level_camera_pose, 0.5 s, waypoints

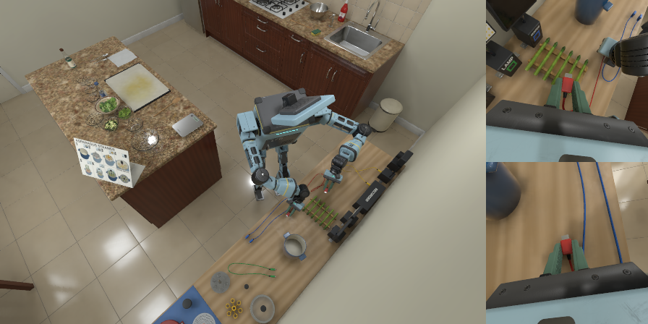R 293 1617 564, -38 81 -44, -75 1 66, 20. L 534 1463 676, -29 77 -57, -89 1 46, 20. Base. Camera 1643, -2 85 52, 100 2 0
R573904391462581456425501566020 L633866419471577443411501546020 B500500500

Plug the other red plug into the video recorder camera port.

R558858395480580444406500534000 L640838418486576436403501522000
